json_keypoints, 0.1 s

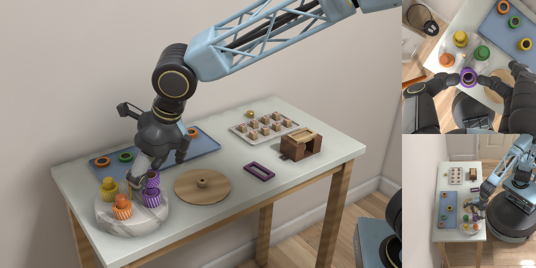R 651 -2 119, 30 -11 -95, -22 -98 4, 33, tips 0 -30 158, 30 95 176, 0 26 160, -30 95 176. Camera 368 702 676, 19 -83 -52, -98 -22 -1
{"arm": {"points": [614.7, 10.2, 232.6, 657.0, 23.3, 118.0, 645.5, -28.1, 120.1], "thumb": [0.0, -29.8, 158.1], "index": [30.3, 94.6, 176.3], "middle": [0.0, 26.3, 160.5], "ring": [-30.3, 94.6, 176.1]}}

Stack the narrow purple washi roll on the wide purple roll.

{"arm": {"points": [614.9, 10.2, 230.9, 655.5, 16.2, 116.5, 647.3, -20.9, 118.0], "thumb": [0.0, -24.9, 156.0], "index": [30.3, 94.9, 176.2], "middle": [0.0, 18.7, 157.4], "ring": [-30.3, 94.7, 176.2]}}
